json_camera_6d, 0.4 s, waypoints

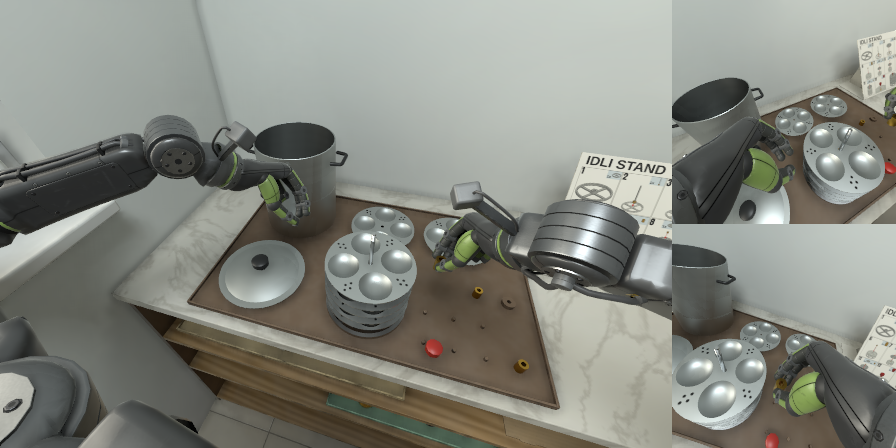R 178 61 471, -35 60 72, 35 -63 69, 9, tips 15 34 124, 24 58 126, 6 59 125, -10 43 56, -22 42 51. L -71 -17 521, 45 77 44, -40 62 -68, 12, tips 15 -34 124, 24 -60 125, 6 -60 125, -10 -40 66, -22 -39 59. Base. Camera 1441, 0 -73 -68
{"right": {"position": [0.178, 0.061, 0.471], "rotation": [-0.867, -0.499, -0.010, 0.353, -0.627, 0.694], "gripper": 0.009, "thumb": [0.015, 0.034, 0.124], "index": [0.024, 0.058, 0.126], "middle": [0.006, 0.059, 0.125], "ring": [-0.010, 0.043, 0.056], "little": [-0.022, 0.042, 0.051]}, "left": {"position": [-0.071, -0.017, 0.521], "rotation": [0.797, -0.130, -0.590, -0.400, 0.619, -0.676], "gripper": 0.012, "thumb": [0.015, -0.034, 0.124], "index": [0.024, -0.060, 0.125], "middle": [0.006, -0.060, 0.125], "ring": [-0.010, -0.040, 0.066], "little": [-0.022, -0.039, 0.059]}, "base": [0.000, 0.000, 0.000]}

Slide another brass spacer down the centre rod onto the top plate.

{"right": {"position": [0.115, 0.005, 0.463], "rotation": [-0.847, -0.527, 0.064, 0.430, -0.610, 0.665], "gripper": 0.000, "thumb": [0.016, 0.044, 0.121], "index": [0.022, 0.052, 0.124], "middle": [0.007, 0.056, 0.123], "ring": [-0.010, 0.043, 0.056], "little": [-0.021, 0.041, 0.051]}, "left": {"position": [-0.071, -0.017, 0.520], "rotation": [0.799, -0.134, -0.586, -0.392, 0.623, -0.677], "gripper": 0.012, "thumb": [0.015, -0.032, 0.125], "index": [0.024, -0.060, 0.125], "middle": [0.006, -0.060, 0.125], "ring": [-0.010, -0.040, 0.065], "little": [-0.021, -0.040, 0.059]}, "base": [0.000, -0.001, 0.000]}
